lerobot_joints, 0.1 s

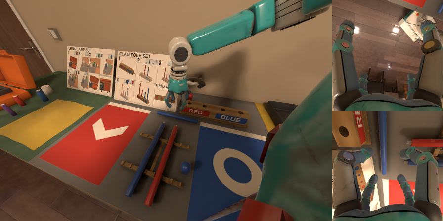R joints 45 65 -69 104 63 -73 -22, 411 -369 944, 5 -10 -99, 29 95 -8, 63, tips 0 -40 123, 36 0 123, 0 36 123, -36 0 123. L joints 88 55 -62 89 -81 103 -35, 490 224 1272, 0 0 -100, 0 -100 0, 126, tips 0 73 123, 73 0 123, 0 -73 123, -73 0 123. Torso joints 624. Base. Head -42 39. Camera 140 -57 1229, 58 -52 -63, -67 -74 0
{"right_j1.pos": 44.9, "right_j2.pos": 65.5, "right_j3.pos": -68.6, "right_j4.pos": 103.8, "right_j5.pos": 63.5, "right_j6.pos": -72.6, "right_j7.pos": -22.0, "right_grip.pos": 50, "right_thumb_x.pos": 0.0, "right_thumb_y.pos": -40.4, "right_thumb_z.pos": 123.4, "right_index_x.pos": 36.0, "right_index_y.pos": 0.0, "right_index_z.pos": 123.5, "right_middle_x.pos": 0.0, "right_middle_y.pos": 36.1, "right_middle_z.pos": 123.5, "right_ring_x.pos": -36.1, "right_ring_y.pos": 0.0, "right_ring_z.pos": 123.5, "left_j1.pos": 88.3, "left_j2.pos": 54.5, "left_j3.pos": -62.0, "left_j4.pos": 89.2, "left_j5.pos": -81.0, "left_j6.pos": 103.1, "left_j7.pos": -35.0, "left_grip.pos": 100, "left_thumb_x.pos": 0.0, "left_thumb_y.pos": 72.7, "left_thumb_z.pos": 123.1, "left_index_x.pos": 72.8, "left_index_y.pos": 0.0, "left_index_z.pos": 123.1, "left_middle_x.pos": 0.0, "left_middle_y.pos": -72.8, "left_middle_z.pos": 123.1, "left_ring_x.pos": -72.8, "left_ring_y.pos": 0.0, "left_ring_z.pos": 123.1, "t1.pos": 623.9, "forward.pos": 0.0, "left.pos": 0.0, "turn_left.pos": 0.0, "pan.pos": -42.0, "tilt.pos": 39.0}

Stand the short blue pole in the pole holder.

{"right_j1.pos": 41.5, "right_j2.pos": 62.6, "right_j3.pos": -70.4, "right_j4.pos": 98.2, "right_j5.pos": 58.1, "right_j6.pos": -68.1, "right_j7.pos": -22.1, "right_grip.pos": 38, "right_thumb_x.pos": 0.0, "right_thumb_y.pos": -31.3, "right_thumb_z.pos": 120.9, "right_index_x.pos": 18.9, "right_index_y.pos": 0.0, "right_index_z.pos": 118.5, "right_middle_x.pos": 0.0, "right_middle_y.pos": 18.9, "right_middle_z.pos": 118.5, "right_ring_x.pos": -19.0, "right_ring_y.pos": 0.0, "right_ring_z.pos": 118.5, "left_j1.pos": 88.3, "left_j2.pos": 54.5, "left_j3.pos": -62.1, "left_j4.pos": 89.1, "left_j5.pos": -81.0, "left_j6.pos": 103.1, "left_j7.pos": -35.1, "left_grip.pos": 100, "left_thumb_x.pos": 0.0, "left_thumb_y.pos": 72.7, "left_thumb_z.pos": 123.1, "left_index_x.pos": 72.8, "left_index_y.pos": 0.0, "left_index_z.pos": 123.1, "left_middle_x.pos": 0.0, "left_middle_y.pos": -72.8, "left_middle_z.pos": 123.1, "left_ring_x.pos": -72.8, "left_ring_y.pos": 0.0, "left_ring_z.pos": 123.1, "t1.pos": 624.0, "forward.pos": 0.1, "left.pos": 0.0, "turn_left.pos": 0.0, "pan.pos": -42.0, "tilt.pos": 39.0}
